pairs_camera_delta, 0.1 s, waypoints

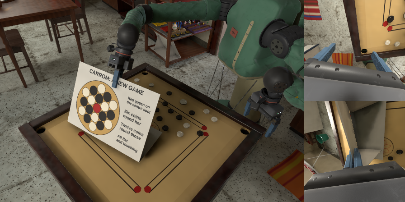R -151 -68 930, -28 92 26, 45 -11 88, 3. L 411 86 874, -2 75 66, -38 -62 69, 110. Base. Camera 819, 2 -75 -66

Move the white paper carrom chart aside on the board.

R: position x=-19 y=+2 z=-23 rotation rx=-0.5 ry=-0.1 rz=+0.2 grip=-3 | L: position x=+0 y=+0 z=+0 rotation rx=-0.1 ry=+0.0 rz=+0.0 | base forward=+0 left=+0 turn_left=+0.0
